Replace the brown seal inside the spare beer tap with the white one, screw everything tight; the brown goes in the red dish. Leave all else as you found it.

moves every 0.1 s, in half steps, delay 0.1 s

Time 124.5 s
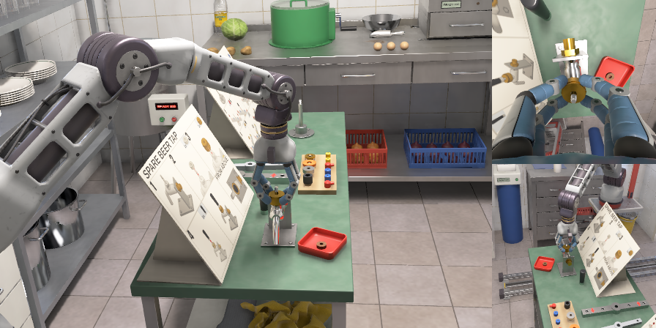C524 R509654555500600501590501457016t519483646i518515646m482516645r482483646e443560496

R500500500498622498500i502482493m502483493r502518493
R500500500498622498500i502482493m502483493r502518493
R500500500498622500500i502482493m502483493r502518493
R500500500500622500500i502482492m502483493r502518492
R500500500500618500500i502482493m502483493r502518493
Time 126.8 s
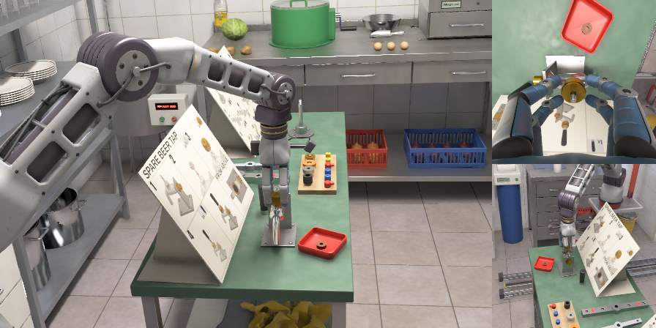C524 R509654555500600500512500401037t519473646i518526647m482528647r482474646e443559496

R500500500502378502500m500498500
R500500500502378502500
R500500500502378500500
R500500500500378500500
R500498500500378500500
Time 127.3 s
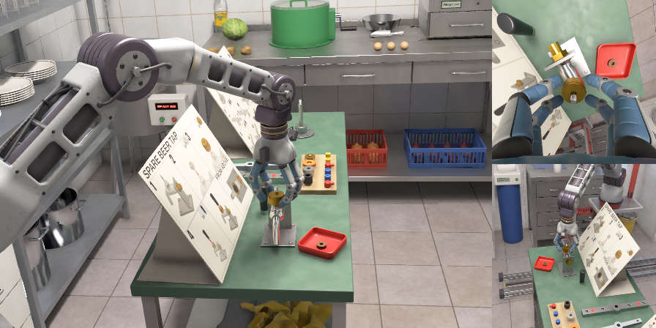C524 R509654555500600500593500464037t519474646i518526647m482526647r482474646e443559496

R500500500500380500500
R500500500502380502500
R500500500502378502500
R500500500500378500500
R500500500500378500500
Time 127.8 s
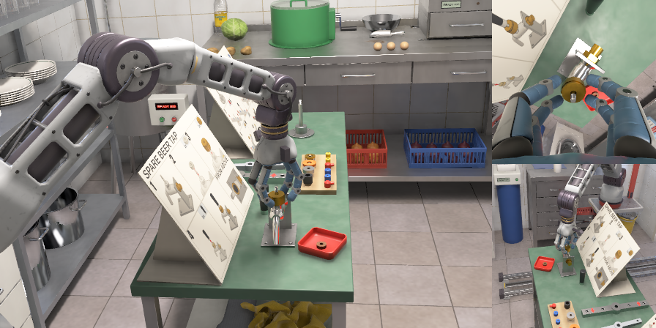C524 R509654555500600500576500564037t519474646i518526647m482526647r482474646e443559496

R500500500500378500500
R500500498502378502500
R500498500502378500500
R502500500500378500500
R500500500500378500500
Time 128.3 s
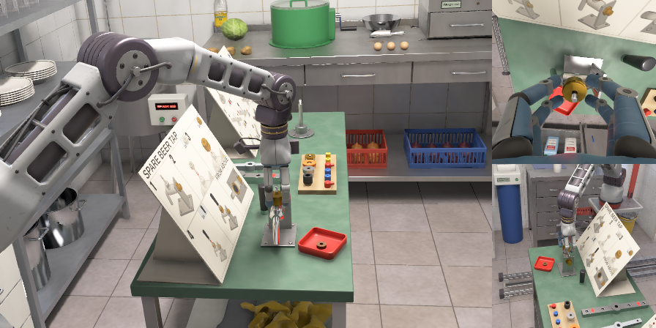C524 R509654555500600500479500598037t519474646i518526647m482526647r482474646e443559496

R500502500500380502500
R500500500502380500500
R500500500502378500500
R498498500500378500500
R500500502500378500500
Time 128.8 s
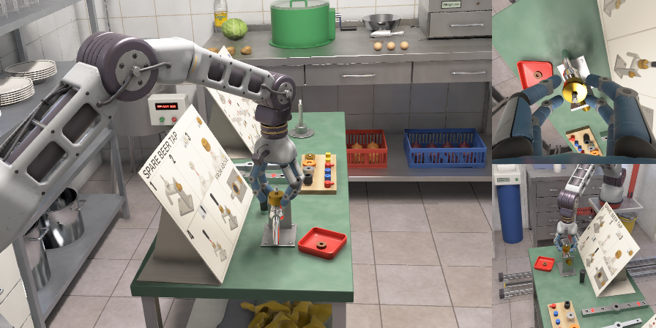C524 R509654555500600500404500528037t519474646i518526647m482526647r482474646e443559496

R500500500500382500500
R500500500502404500500
R500500500500432500500
R500500500500464500500
R500500500500486500500
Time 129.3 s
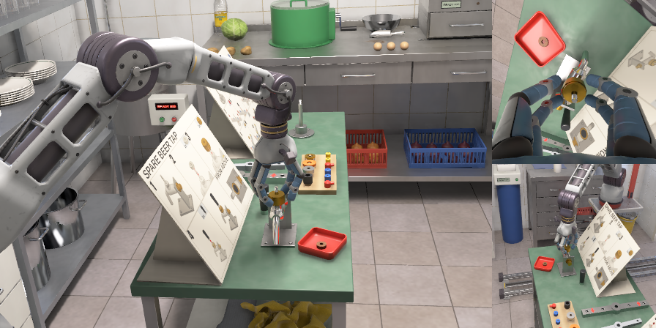C524 R509654555500600500410500457037t519474646i518526647m482526647r482474646e443560496

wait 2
Ri500498500m500498500r500501500
R500500500500502500500t500504500i500495500m500495500r500505500
hold
Rt500504500i500495500m500495500
Rt500504500i500495500m500495500r500505500
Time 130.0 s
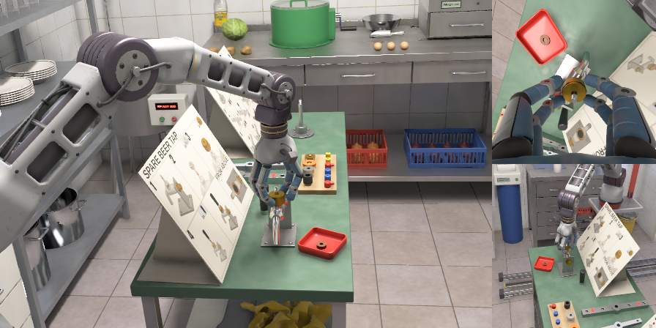C524 R509654555500600500410500456029t519477646i518522647m482522647r482478646e443559496

R500500500500502500500t500504500i500495500m500495500
Rt500504500i500495500m500499500r500504500
R500500500500504500500t500504501i500495500r500500501
R500500500500512500500t500504501i500500499m500501500r500499500
R500502500500524500500t499500500i500498499m500498499r500502499
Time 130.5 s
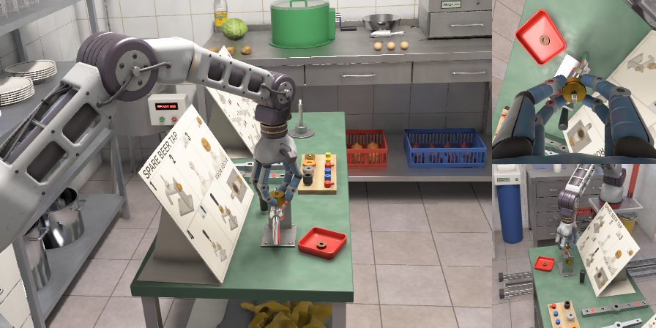C524 R509654555500600500409500458020t519482647i518518647m482520647r482480647e443559496

R500502500500546500500t500504498i500490497m500489497r500510497
R500500500500570500500t500509495i500483493m500482493r500518493
R500500500500594500500t500511495i500482493m500481493r500518493
R500500500498610500500t500509497i500486495m500486495r500514495
R500498502498618500500t500508497i500486495m500485495r500515495
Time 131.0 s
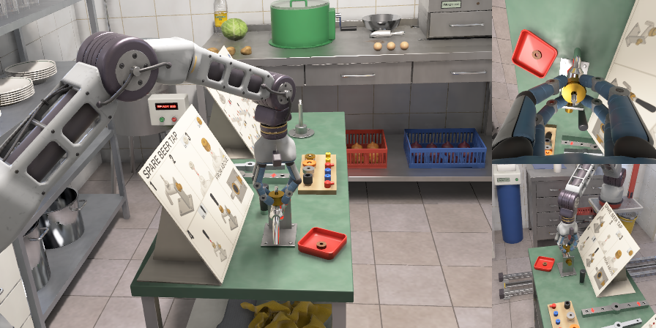C524 R509654555500600500401500515016t519484646i518516646m482518646r482483646e443559496

R500500502498622500500t500510496i500484494m500483494r500517494
R502500500500622500500t499511496i500482493m500482493r500518493
R502500500500622500500t499512495i500481492m500481492r500519492
R502498500498622498500
R502500500498622498500
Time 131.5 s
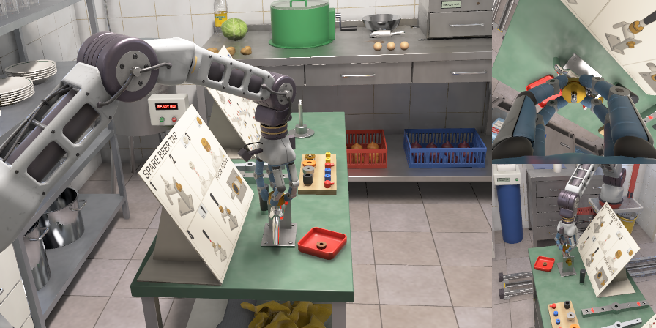C524 R509654555500600501466499594016t519484646i518516646m482517646r482483646e443559496

R502500500500622500500
R502498500500622500500
R502498500498622500500
R502500500498622500500
R502500498500622500500
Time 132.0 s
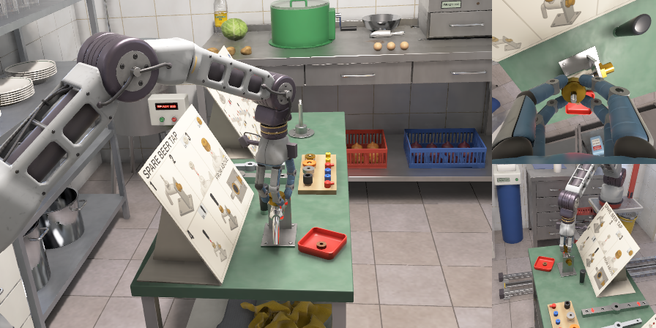C524 R509654555500600500566500575016t519484646i518515646m482517646r482483646e443560496

R502498498500622498500
R502498498498622500500
R500498498498620500500
R500500498498622500500
R500498498498622500500
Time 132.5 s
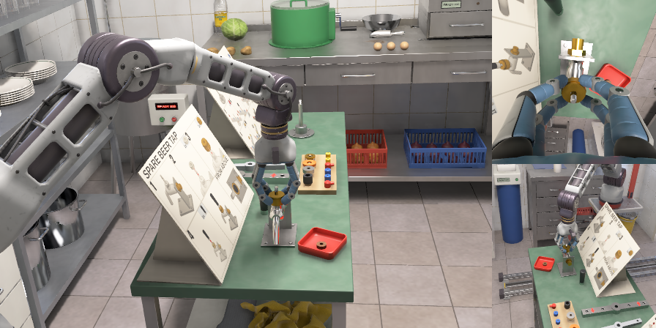C524 R509654555500600500597500477016t519484646i518515646m482517646r482483646e443560496

R500498498498622500500
R500500498498622500500
R500500500498622498500
R500498500498622500500
R500498500500620500500
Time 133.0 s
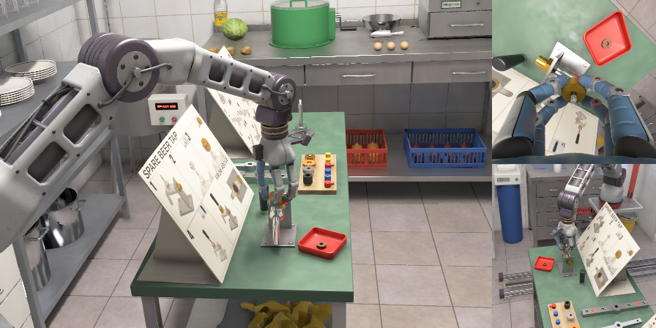C524 R509654555500600500526500403015t519484646i518515646m482517646r482483646e443560496

R500498500500616500500
R500498500498596500500
R500498500498570500500
R500498500500538500500t499510495i500485494m500485494r500516494
Rt499508497i500488496m500488496r500513496
